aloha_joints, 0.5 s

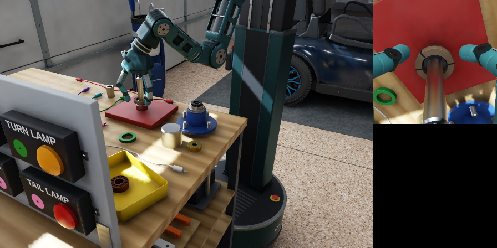R joints 5 17 111 -22 -94 -153, 491 -76 905, -1 0 -100, -76 65 0, 67, tips 0 -42 153, 36 21 152, -36 21 152. Torso joints 685. Base. Camera 1040 665 1308, -63 -61 -49, -70 72 0
[0.086, 0.293, 1.942, -0.383, -1.637, -2.667, 0.46, 0.000, -0.042, 0.153, 0.036, 0.021, 0.152, -0.036, 0.021, 0.152, 0.685, 0.000, 0.000, 0.000]

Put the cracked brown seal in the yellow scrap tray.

[0.091, 0.281, 1.936, -0.360, -1.607, -2.691, 0.21, 0.000, -0.029, 0.152, 0.025, 0.015, 0.151, -0.025, 0.014, 0.152, 0.685, 0.000, 0.000, 0.000]
